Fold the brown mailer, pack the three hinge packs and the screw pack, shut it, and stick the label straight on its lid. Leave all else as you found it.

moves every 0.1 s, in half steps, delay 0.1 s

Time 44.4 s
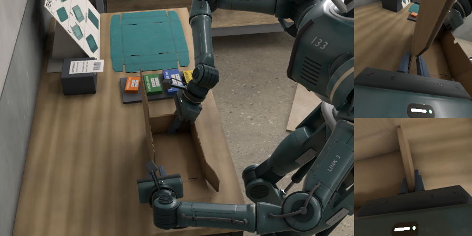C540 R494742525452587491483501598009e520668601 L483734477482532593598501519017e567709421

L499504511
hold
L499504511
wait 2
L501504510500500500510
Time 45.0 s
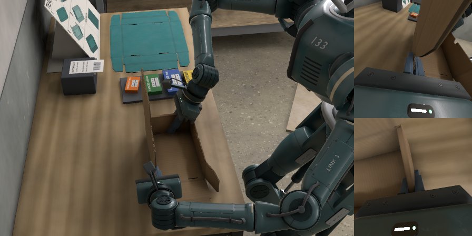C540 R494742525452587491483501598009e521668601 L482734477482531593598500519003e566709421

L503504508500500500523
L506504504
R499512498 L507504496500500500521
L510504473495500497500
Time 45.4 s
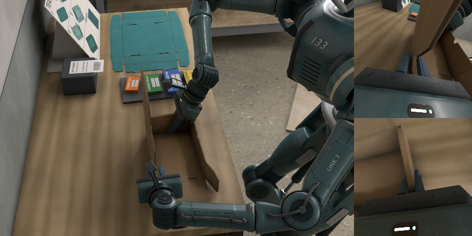C540 R494742525452587491483501599009e521668601 L483734477482532593598500519025e567709421

L519502449489500497500
L544500441487500498494
L569502446489502497484
L584502454491502497500
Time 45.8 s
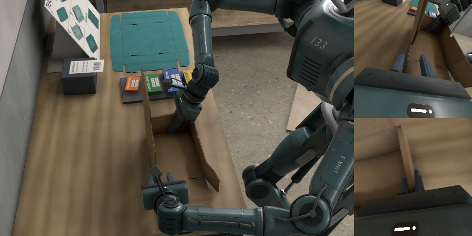C540 R494742525452587490482501598009e521668601 L488734469482538591598500519034e573707415

L592502459491502497488
L594502465491502499500e587464446
L594500471493502498500
L594500484
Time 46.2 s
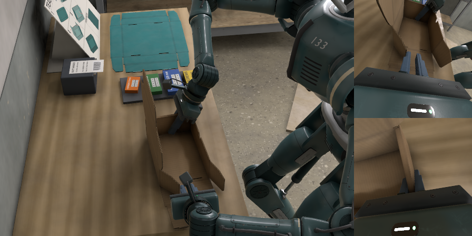C540 R494742525453587489480501598010e521668601 L507734460483545588598501519014e590702403

L593500501497500499500
L592500516
L583500528
L537500549
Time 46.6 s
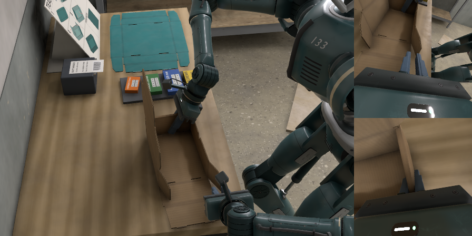C540 R494742525453587490481501598009e521668601 L527734459483548586598501519014e608691395

L486500561502502499510
L445500539
L427502507502500499519
L433502501504500501500
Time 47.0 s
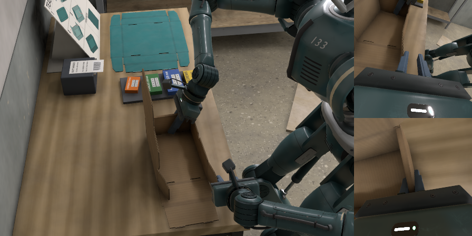C540 R494742525453587490481501598009e521668601 L527734469484547587598500518024e606694396

L449502517509500501518
L463502540513500502500
L472502556518498503493
L485500562516498503500
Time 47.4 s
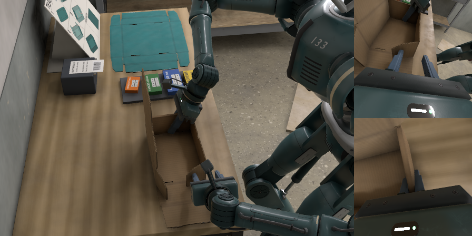C540 R494742525452587491482501598009e520668601 L517734472484542589598500518050e596703402

L495500556514500504479e489522516
L502500537509500501500e494512508
L503502516504500501480
L504502505
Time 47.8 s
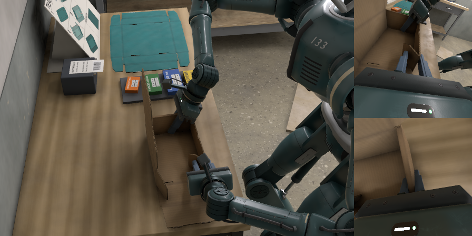C540 R494742525452587490482501598009e520668601 L514734484483532593598500518025e594709406

L503502501500500500491
L502500499500500500494
hold
L502500499
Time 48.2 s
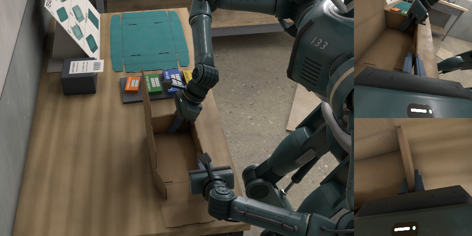C540 R494742525452587491482501598009e520668601 L515734485482531593598500519007e594709406

hold
hold
L499500498499502498504
hold
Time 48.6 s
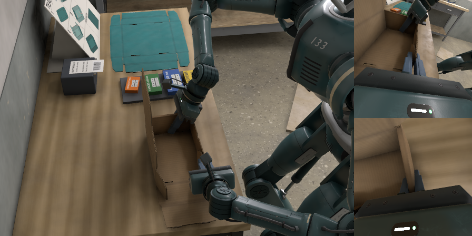C540 R494742525452587491482501598009e520668601 L515734485482531593598500519007e595709405

L499502496500502500514
L496502495
L496502489498500501518
L499502471493500498500
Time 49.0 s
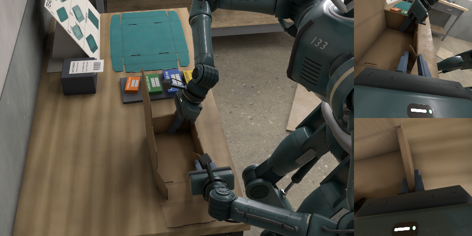C540 R494742525452587490482501598009e520668601 L515734484483531593598500518025e594709405

L500500449489502499500
L488494432484510516497
L474490427482520535490
L465488427481528546500
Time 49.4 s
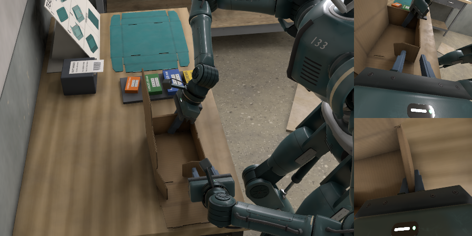C540 R494742525452587490482501598009e520668601 L514734474484537591599506515037e595705403

L463488432481532551493
L466490435480534553500
L475496437480534555494
L488506439480532555500
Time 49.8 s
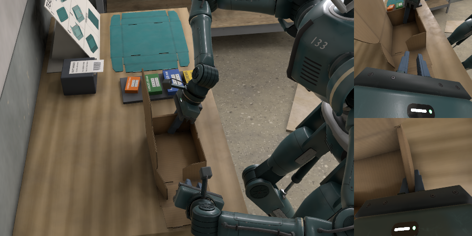C540 R494742525453587490482501598009e520668601 L507731459489545588590542490021e589704404

L498514442481532552495
L506518441481534552500
L508520442480534555500
L511520444480532555500e515488489
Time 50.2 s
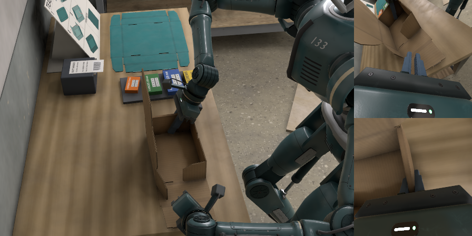C540 R494742525452587490482501598009e520668601 L507733446490553584561570463009e587703404

L510520446481532551491e515486489
L507516451483528544500
L505514463488522535500
L504508480494512521500
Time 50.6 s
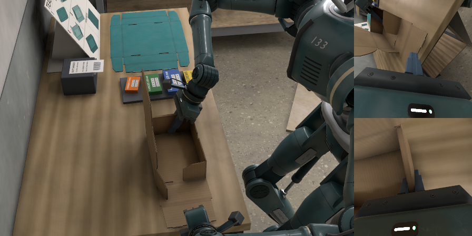C540 R494742525453587490482501598009e520668601 L509737435487561578522579443000e591700402

L500504494
L497500499498500501500
L498500501
hold
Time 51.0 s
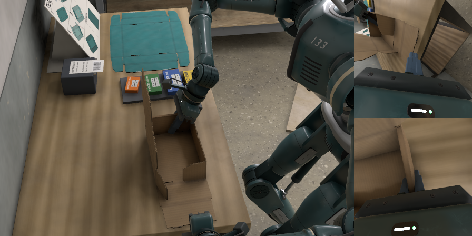C540 R494742525453587490482501598009e520668601 L509738432485562577511579439000e592700401

L497500503501498496510
L488496508505490484507
L478492518511482469510
L468488525517474455500
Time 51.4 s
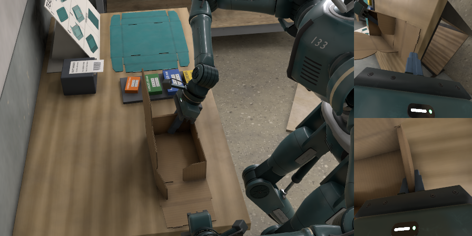C540 R494742525453587490482501598009e520668601 L508737433486561578517579441000e590700402

L461484530519468448516
L459482530520464445500
L459482530519464443505
L459486528519464443500
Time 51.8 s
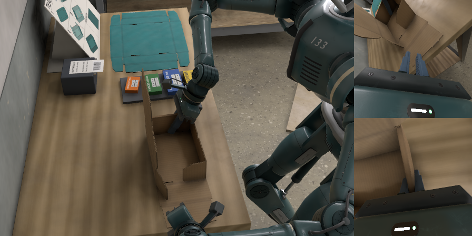C540 R494742525453587490482501598009e520668601 L501734439489555583556572460016e581702406

L458490526517464444500
L456496521515464444500
L453502518513462443494
L453510516511462444500
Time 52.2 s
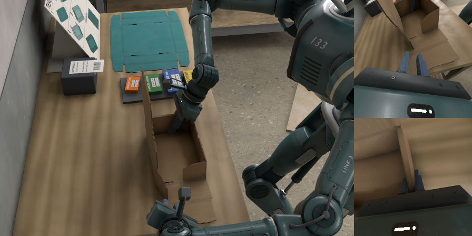C540 R494742525453587490481501598009e520668601 L492731444489548587589544487020e572702411

L453514518508464447493
L457514537505470456500
L468512557502478468509e484502516
L488510561503488482500e503510503
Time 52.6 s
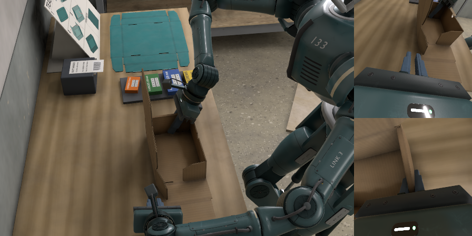C540 R494742525453587490481501598009e520668601 L483733450485547587599507513012e564701417

L509506554503496495523
L525504542504498501500
L526500536509500503520
L519502544514500504500
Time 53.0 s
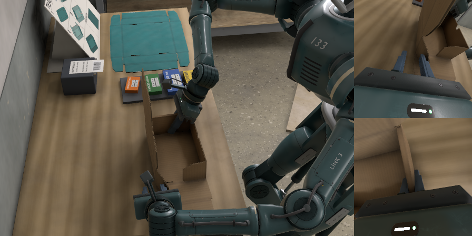C540 R494742525453587490481501598009e520668601 L483734461484546587598499519036e568704416

L509502558518500503497
L495500567518500503500
L482500561516500503476
L482500540511500503500
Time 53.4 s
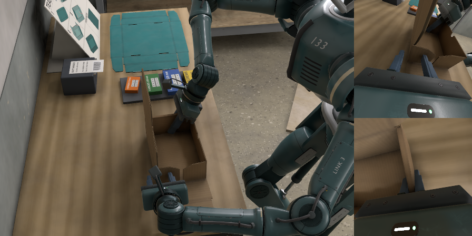C540 R494742525453587490481501598009e521668601 L486735473482536592598499519041e570710418

L487502519504500501479
L491502505
L493502498500500500483
L494502496
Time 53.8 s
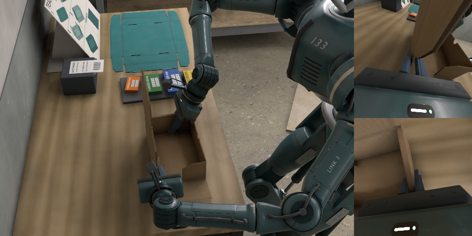C540 R494742525453587491482501598009e520668601 L483734478482531593598499519012e568712422

L495502497
hold
hold
L496502495500498500510
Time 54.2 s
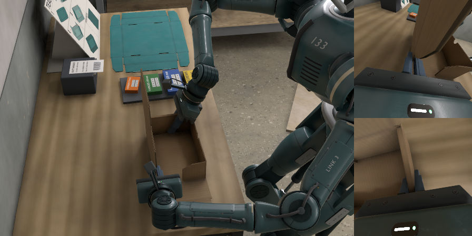C540 R494742525453587490482501598009e520668601 L483734478483531594598500518006e567711423

L498502494500498500520
L502502493
L507502489497498499519
L511502471493498498500
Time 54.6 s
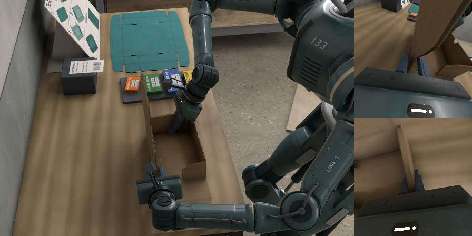C540 R494742525453587490482501598009e520668601 L483734477483531594598500518026e567711423

L518500452490502501500
L536494442485512518496
L553490443480522536489
L563488448480528547500e550480452
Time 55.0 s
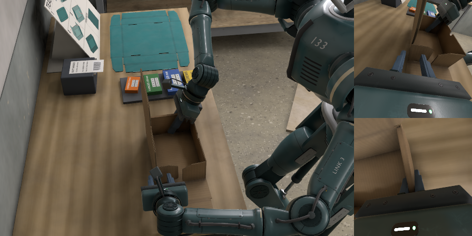C540 R494742525453587490482501598009e520668601 L486734470483536592598502517038e572709417

L564486452481532551493
L558490452481534552500
L547496451481534552495
L534506449481534552500
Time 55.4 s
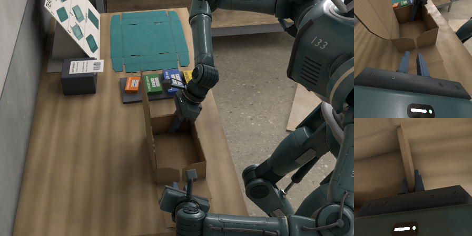C540 R494742525452587490482501598009e520668601 L499731459487545589592538494020e583705407

L524514446481534552494
L515518444481534552500
L513520443481534552500
L508520442481534552500
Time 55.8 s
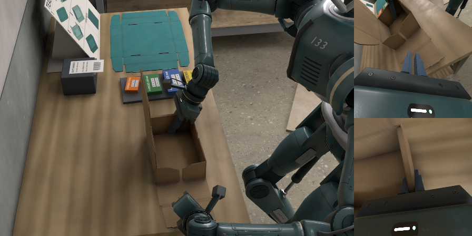C540 R494742525453587490482501598009e520668601 L507733446489554584561570463008e588703404

L509520444481532552492
L508516453483528545500
L506514462488522533500
L502508480494512519500
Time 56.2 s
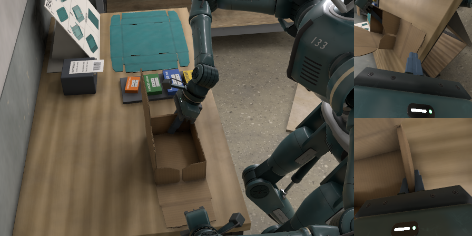C540 R494742525452587490482501598009e520668601 L509737434486560579522579443000e591702403

L500504494
hold
hold
R497508503492500503500 L498502501
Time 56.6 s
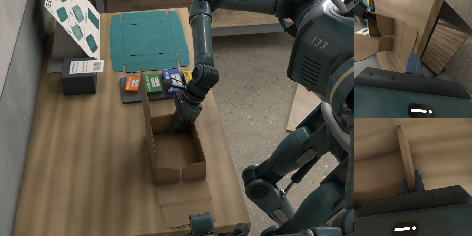C540 R494742525453587490482501598009e520668601 L510738431485561578512579440000e592702402

R497506503481500500500 L497504505
R497502505476500497500 L496506518
R497500505476500497500 L492506534
R499500503483500499500 L488504548e497502503
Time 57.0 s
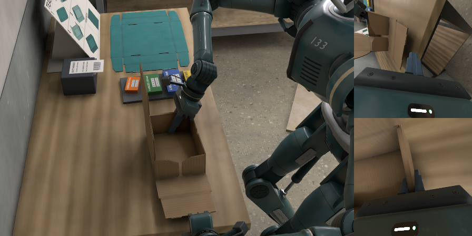C540 R494742526454587479482514597009e522669607 L509739434486561578512579440000e592703403

R498500501494500502500 L489498556e495504504
R499500498509500501500 L488480554
R499502496518500504500 L491466549500500500510
R499504496521498506500 L492456540498500501509
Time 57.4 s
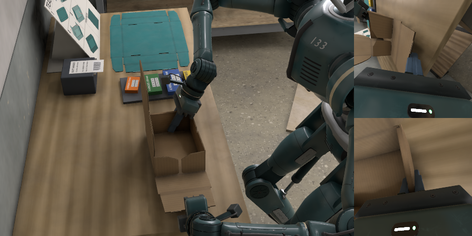C540 R494742526454587481483513598009e523670609 L506736445485562577512579440000e590704404

R500506494516498505500 L492456540498500501522
R500510494509498503500 L492460539498500501500
R500512494505498503500 L493468536496500499525
L491478537493500498500
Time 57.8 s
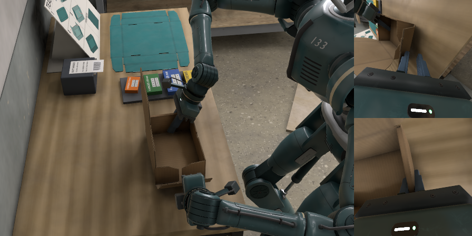C540 R494742526453588490482501598009e521668602 L505727453485563576512577438025e588702404

L491482537491500497521
L490486541489500497500
L490490547489500499510
L492498551493500498500
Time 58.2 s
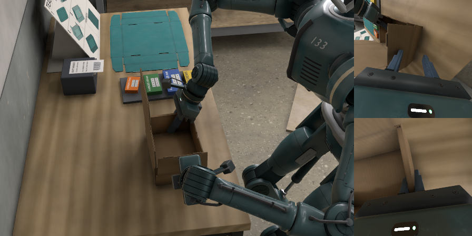C540 R494742526453587490481501598009e521668602 L504723462486569571513572432054e583702405

L494504552
L494510552497500499500
L495512550494500500500
R499512498 L493512542485500501500
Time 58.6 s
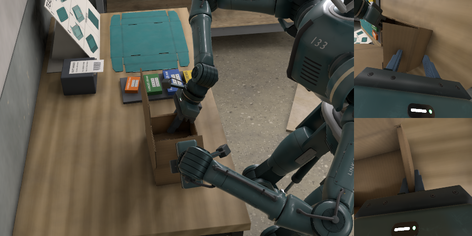C540 R494742525453587490481501598009e521668602 L502724473487572568514569430054e578703408

L493512536477500501497
L495514523470500499500
L496514512466500501495
L495514504465500503500
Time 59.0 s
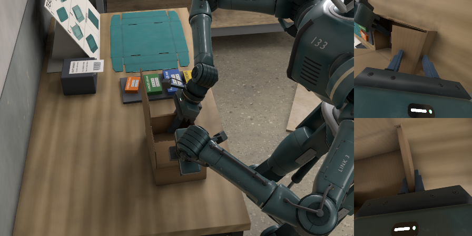C540 R494742525453588490481501598009e521668602 L501726479487583554514556418050e572703412

L494514500464498506500
L491514497465496507500
L491516497465496509494
L490518495466496513500
